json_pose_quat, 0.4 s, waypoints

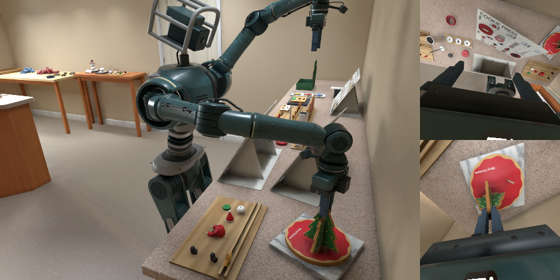R 612 -309 1042, 0 0 -100, 37 93 -1, 8. L 489 260 1408, 0 0 -100, 0 -100 0, 110. Base. Camera 617 -1005 1522, -40 83 -39, 90 42 -4
{"right": {"position": [0.612, -0.309, 1.042], "rotation": [0.002, -0.187, -0.982, 0.003], "gripper": 0.008}, "left": {"position": [0.489, 0.260, 1.408], "rotation": [0.000, 1.000, 0.001, 0.000], "gripper": 0.110}, "base": [0.000, 0.000, 0.000]}

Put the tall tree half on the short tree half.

{"right": {"position": [0.612, -0.309, 1.041], "gripper": 0.018}, "left": {"position": [0.490, 0.260, 1.408]}}
